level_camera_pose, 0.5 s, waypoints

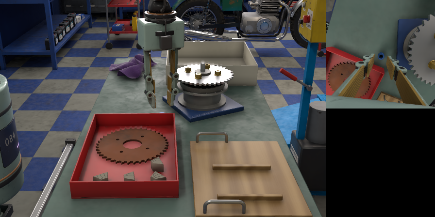R -11 488 1174, 0 100 0, 96 0 29, 44. Camera 561, 0 41 91, 100 1 0
R497622543500600500596500529044

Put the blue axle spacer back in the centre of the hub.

R498633544500600500596500528044
